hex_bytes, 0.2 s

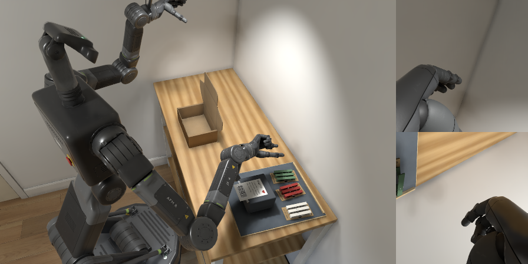R 305 865 734, 100 8 -2, -2 40 92, 45, tips 15 6 124, 15 87 125, 6 44 74, -10 40 66, -21 39 60. L -65 497 1198, 88 43 19, 4 34 -94, 96, tips 15 12 123, 21 -106 124, 4 -106 125, -13 -107 122, -28 -104 102. Base. Camera 1048, -1 72 70, 100 1 0

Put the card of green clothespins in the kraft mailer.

8F4849884715A988F88A2800800800800800800800800800800800800800800800800800800800800800000800800800800800800800800800800800800800800800800800800
